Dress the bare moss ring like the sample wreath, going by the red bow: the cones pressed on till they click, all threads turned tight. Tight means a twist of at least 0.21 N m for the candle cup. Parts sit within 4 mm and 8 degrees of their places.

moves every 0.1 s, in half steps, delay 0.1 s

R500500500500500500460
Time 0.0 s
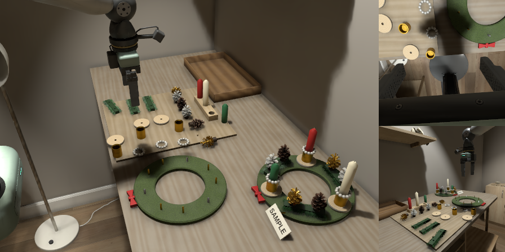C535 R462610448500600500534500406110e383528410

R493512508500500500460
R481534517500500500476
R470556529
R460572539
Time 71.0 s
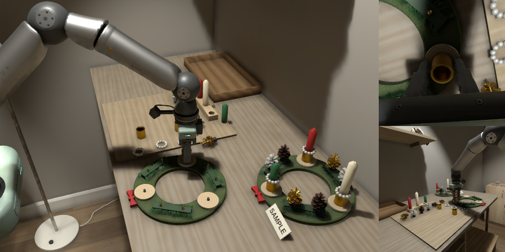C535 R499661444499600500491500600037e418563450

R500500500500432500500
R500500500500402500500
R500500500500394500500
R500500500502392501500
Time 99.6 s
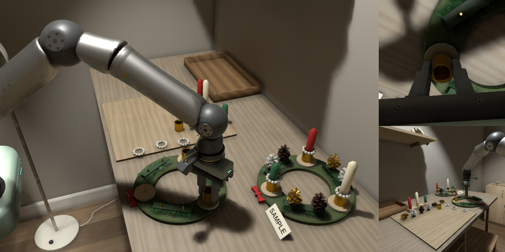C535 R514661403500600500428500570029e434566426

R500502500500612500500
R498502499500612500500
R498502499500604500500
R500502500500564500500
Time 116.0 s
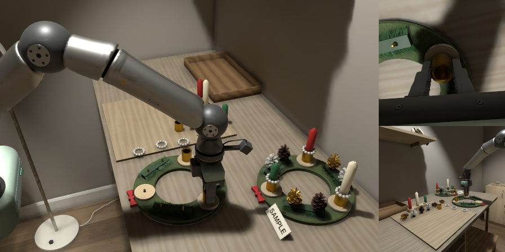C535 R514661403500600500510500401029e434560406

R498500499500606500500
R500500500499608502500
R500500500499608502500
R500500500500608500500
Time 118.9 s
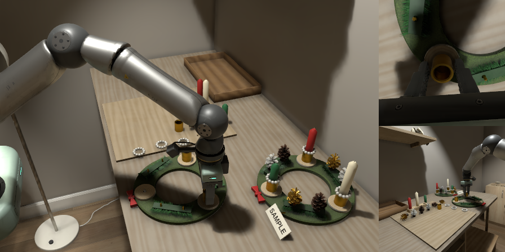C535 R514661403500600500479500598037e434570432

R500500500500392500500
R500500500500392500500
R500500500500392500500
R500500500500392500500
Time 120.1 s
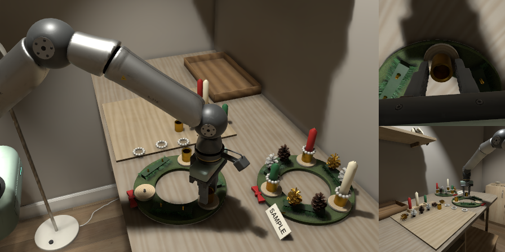C535 R514661403500600500459500409037e433561413

R500500500500392500500
R500500500500392500500
R500500500500390500500
R500500500500392500500
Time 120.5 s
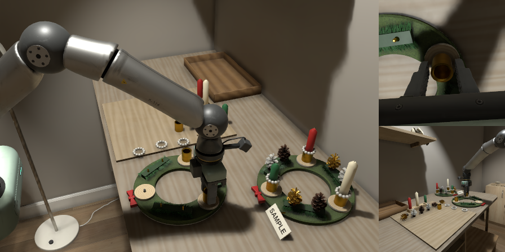C535 R514661403500600500540500408037e434560406

R500500500500392500500
R500500500500392500500
R500500500500392500500
R500500500500392500500
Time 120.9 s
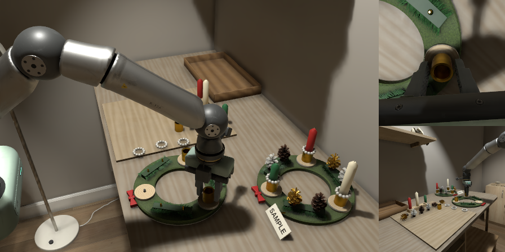C535 R514661403500600500595500468037e434560399

R500500500500392500500
R500500500500392500500
R500500500502392501500
R500500500502392501500
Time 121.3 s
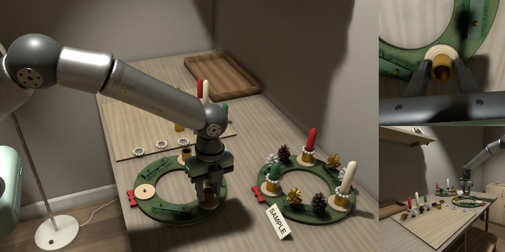C535 R514661403500600500587500549037e434561392

R500500500500392500500
R500500500500396500500
R500500500500424500500
R500500500500458500500
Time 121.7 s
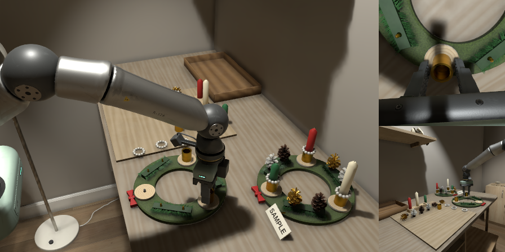C535 R514661403499600500527500596037e434564385

R499502502500482500500
hold
hold
R500500500500500500496
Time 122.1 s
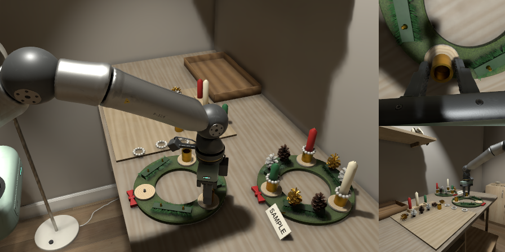C535 R514661403500600500514500599037e434564383

hold
R500500500500500500496
R500500500500500500496
R500500500500500500496
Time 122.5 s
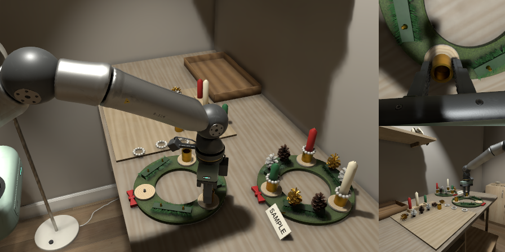C535 R514661403500600500514500599030e434564383

R500500500500500500496
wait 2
R500500500500508500500
R500500500500544500500
R500500500500584500500
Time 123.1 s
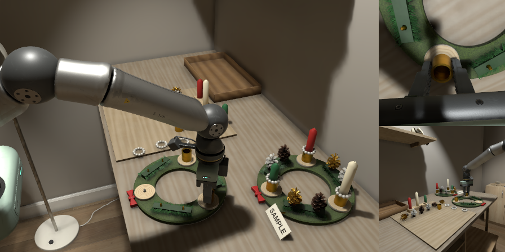C535 R514661403500600500521500598029e434564383

R500500500500600500500
R500500500500604500500
R500500500500604500500
R500500500500604500500
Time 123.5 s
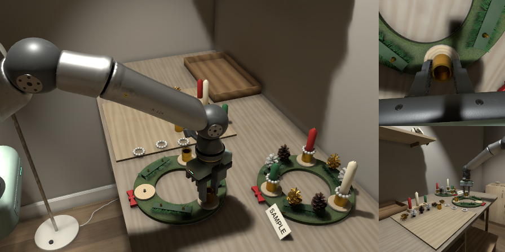C535 R514661403500600500583500556029e434562389

R498500499498604499500
R498500499498602499500
R498500499500602500500
R498498499500604500500
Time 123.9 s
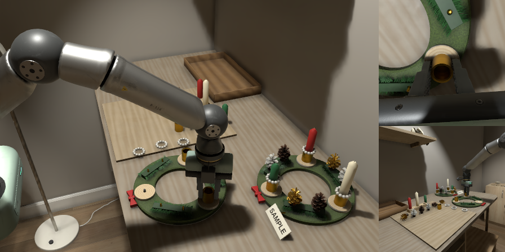C535 R514661403500600500598500481029e434561396

R498498499499604502500
R500498500499604502500
R500498500499604502500
R500498500500604500500
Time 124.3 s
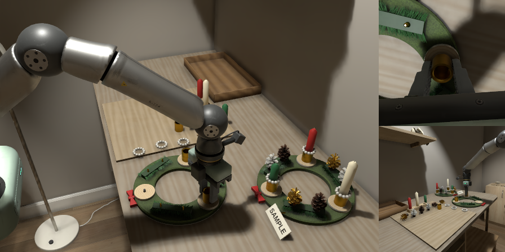C535 R514661403500600500554500416029e434560402

R500498500500604500500
R500498500499602502500
R500498500499604502500
R500498500498604499500
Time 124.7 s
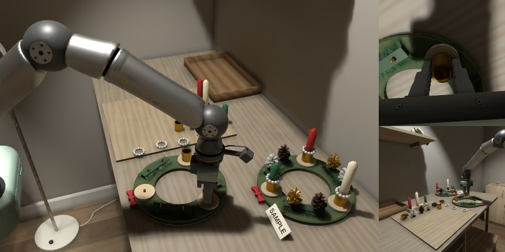C535 R514661403500600500478500402029e434561409

R500498500498604499500
R500498500500604500500
R500498500499602502500
R500498500499602502500
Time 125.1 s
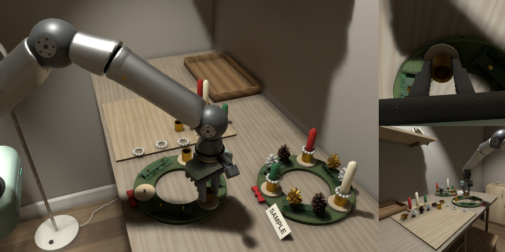C535 R514661403500600500414500448029e434562415

R500498500498604499500
R500498500498604499500e499514538
R500498500500604500500
R500498500500604500500
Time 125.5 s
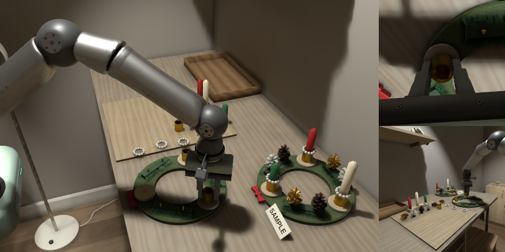C535 R514661403500600500403500525029e434564422

R500498500499604502500
R500498500499604502500
R500498500500602500500
R500498500498596499500
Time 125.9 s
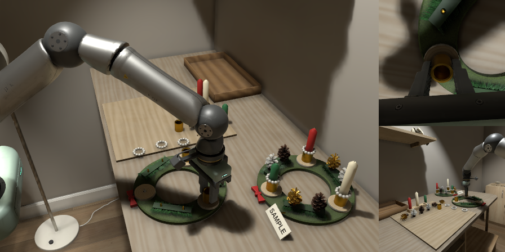C535 R514661403500600501450499587029e434568429

R500498500498560499500
R498498499500520500500
R498498499
hold
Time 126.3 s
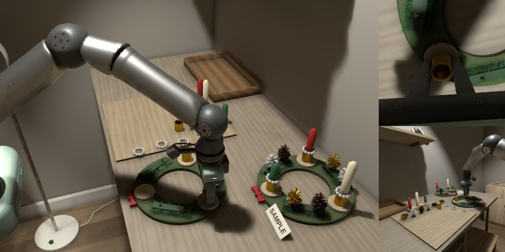C535 R514661403500600500484500599029e434570432

R500498500500500500490
R500500500
R500500500500504500500
R500502500500520500500
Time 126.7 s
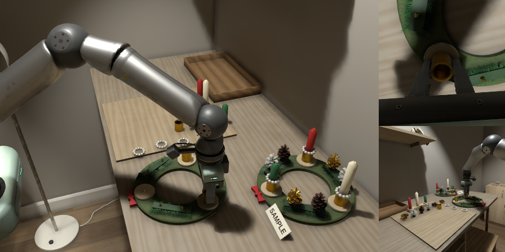C535 R514661403500600500484500599029e434570432

R500502500500536500500
R499502502499526502472
hold
R499502502500502500500
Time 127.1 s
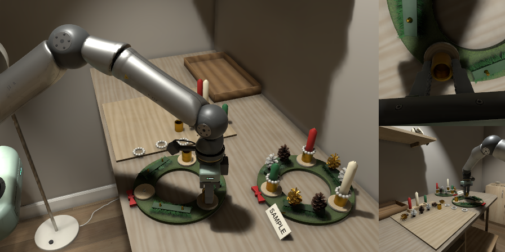C535 R514661403500600500501500600028e434571433

hold
hold
hold
R499504502500504500500
R499504502500520500500
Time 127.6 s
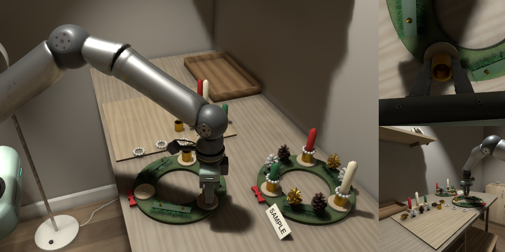C535 R514661403500600500502500600028e434571433

R499504502500534500500
R499504502500524500500
hold
R499504502500502500500
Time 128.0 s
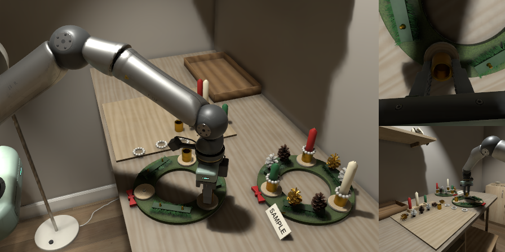C535 R514661403500600500519500598028e435572434

hold
R499504502500500500510
hold
hold
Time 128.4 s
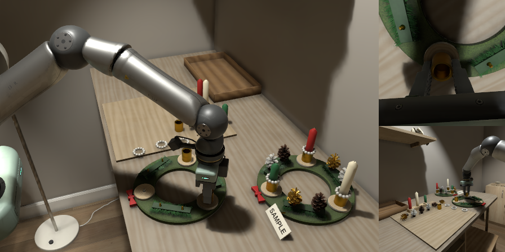C535 R514661403500600500520500598033e434572434

hold
R500500500500492500500
R500500500500454500500
R501500498500418500500
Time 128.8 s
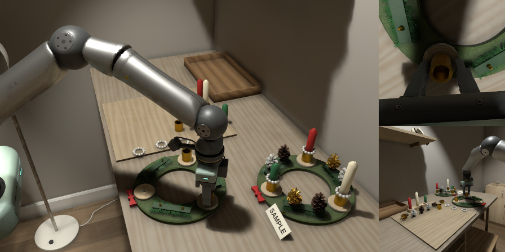C535 R514662404500600500517500598038e435572434

R499498497500428500500
R500500500500456500500
R499500502500478500500
R500500500
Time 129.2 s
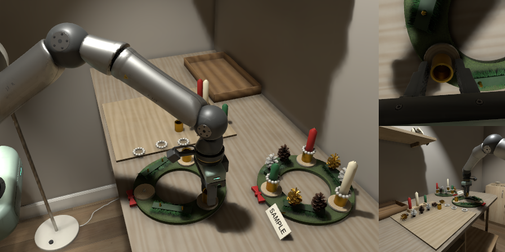C535 R514662403500600500469500595038e434569431

hold
R500500500500502500462
hold
hold
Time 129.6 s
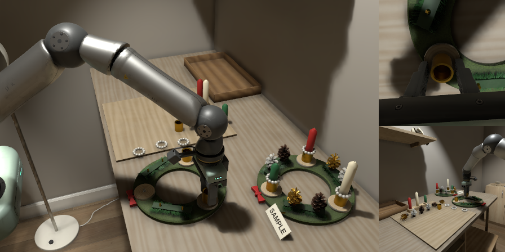C535 R514662403500600500466500594029e434569431

hold
R500500500500502500500
R500500500500520500500
R500500500500536500500
R500500500500526500500
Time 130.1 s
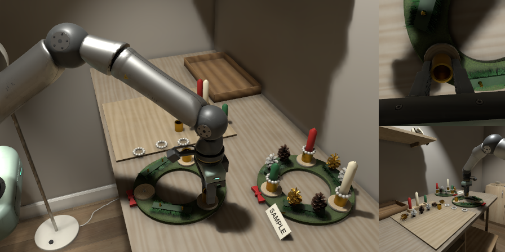C535 R514662403500600500476500597029e434569431

hold
hold
hold
R500502500500504500500
R500502500500518500500
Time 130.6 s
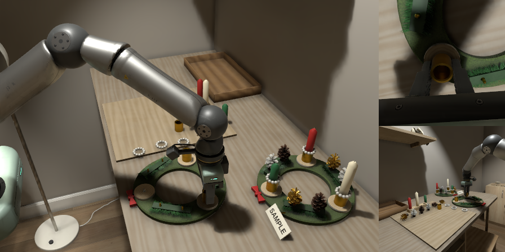C535 R514662403500600500484500599029e434570432

R500502500500532500500
R500502500500526500500
hold
hold
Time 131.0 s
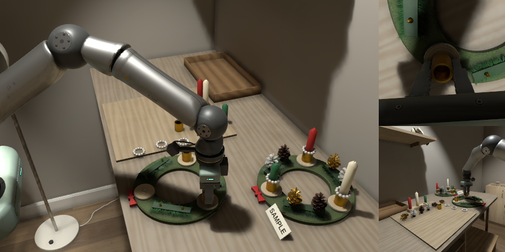C535 R514662403500600500500500600029e434570433

R499504502
R499506502
R499506502500510500500
R500506500500518500500
R499506502500514500500
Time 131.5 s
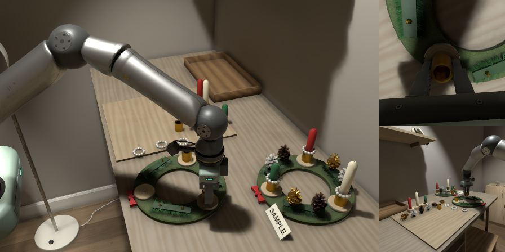C535 R514662403500600500504500600029e434571433

hold
hold
R499506502502504501511
hold
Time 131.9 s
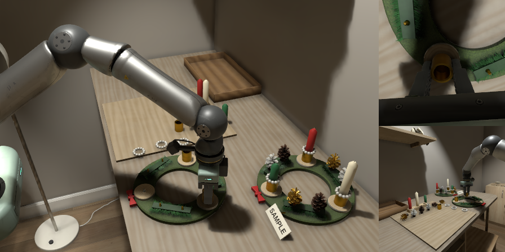C535 R514662403500600500507500600029e434571433

hold
hold
hold
hold
R500478500
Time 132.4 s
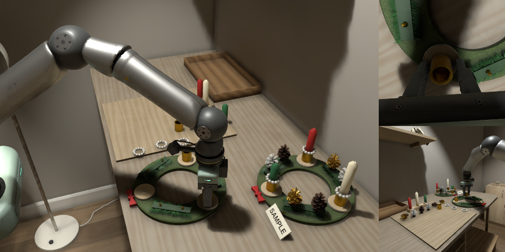C535 R513662403500600501508500600040e435571433

R501456503500498500503
R496450520500482500500e480478512
R488456542500464500500
R482466565500446500500
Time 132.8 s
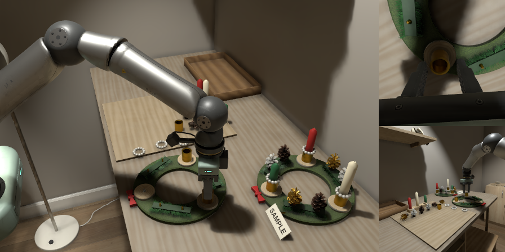C535 R513655405500600501503499600043e432568434

R478478577500432500500
R477488583500428500500
R477490583500428500500
R475494582500428500500
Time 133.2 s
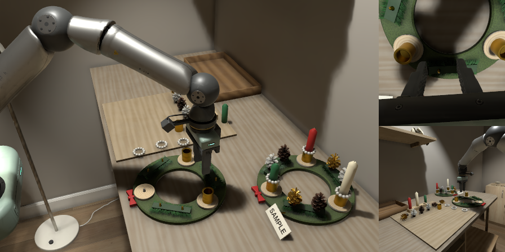C535 R509649421500600500456500590043e425561438

R476496585500428500500
R477498583500426500500
R477500583500426500500
R477500583500428500500
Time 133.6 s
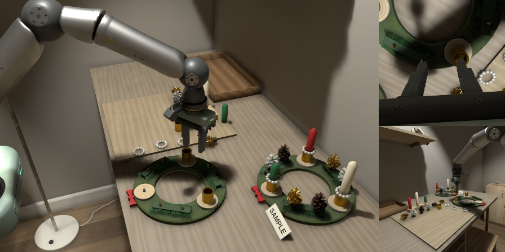C535 R504648440500600500414500552043e419557442

R477502583500428500500
R477504583500428500500
R477506583500428500500
R477508583500428500500
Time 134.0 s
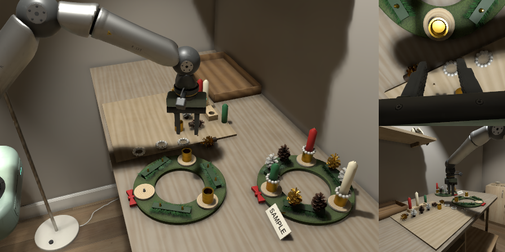C535 R499649459500600500400500498043e416556445

R475510582500428500500
R477516583502428501500
R479520580502432501500
R483526559500448500500
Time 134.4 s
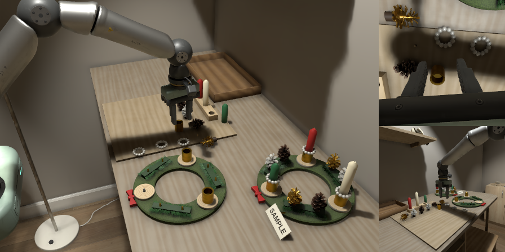C535 R493651477500600500417500445043e415558449

R488526539500466500500
R494516519500484500500
R500504504500496500500
hold
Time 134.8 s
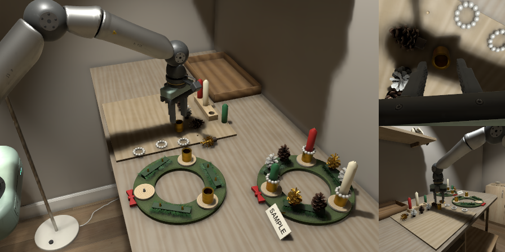C535 R491656487500600500436500423043e415561452

hold
hold
hold
R500502500
hold
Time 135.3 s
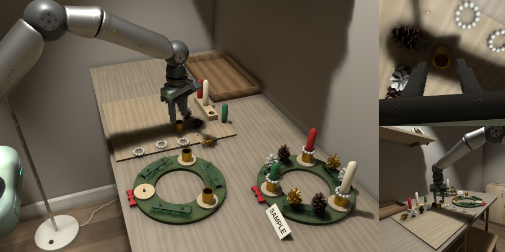C535 R491656487500600500436500423043e416561452

hold
hold
R500510500
R500520500500498500500
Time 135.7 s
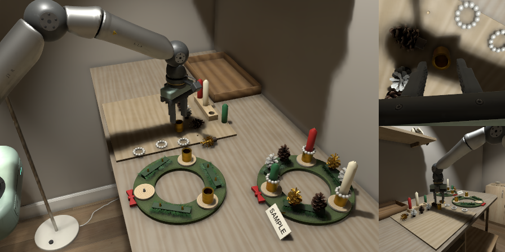C535 R491656487500600500436500424043e416561452

R501528498
R501530498
R500530500
R499524502
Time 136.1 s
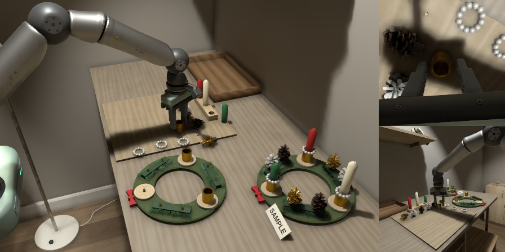C535 R491663487500600500436500423043e417564453

R499514502
hold
R500500500
R500500500500500500478
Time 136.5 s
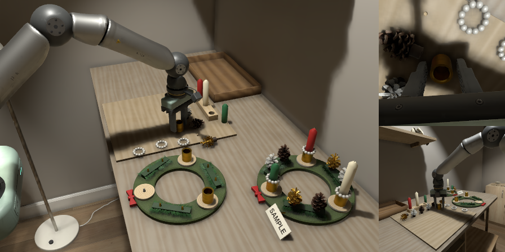C535 R491665487500600500436500423043e418565453

hold
hold
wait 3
R500492500
R499484497
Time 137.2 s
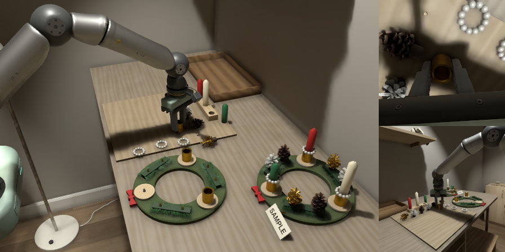C535 R491665487500600500436500423029e418565453

R497474485500490500500
R492468468500476500500
R486464439500456500500
R478466412500440500500
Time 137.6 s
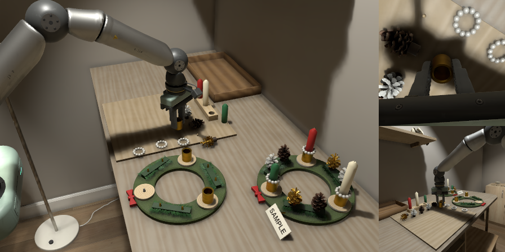C535 R490660483500600500443500418029e416561450

R476472400500432500500
R475478397499428502500
R473484396499426502500
R473486396500426500500
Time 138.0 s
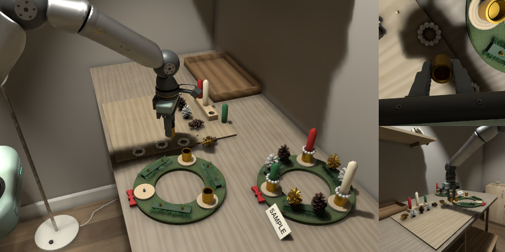C535 R485654463500600500490500400029e412548435

R473490396500426500500
R475494397499424502500
R475496397497424501500
R475498397498426499500
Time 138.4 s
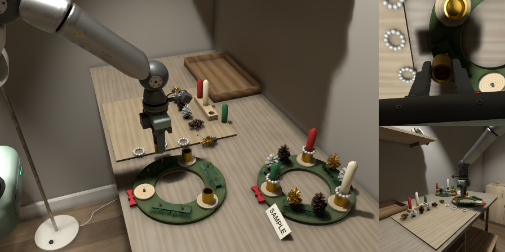C535 R478652439500600500546500411029e408540419

R474504399500428500500
R476512404500432500500
R481520428500448500500
R489526455500466500500
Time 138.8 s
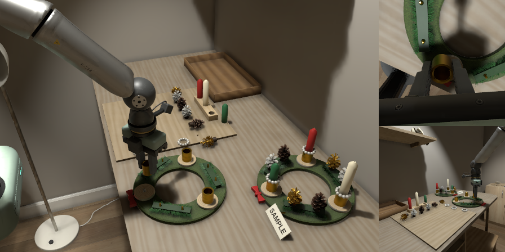C535 R472653417500600500586500449029e404536407

R496526479499484502500
R498518495
R500508500
hold
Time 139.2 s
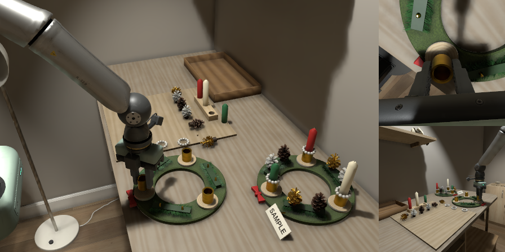C535 R471658411500600500593500463029e406536404

hold
hold
R502504501
R501506503
R499510502
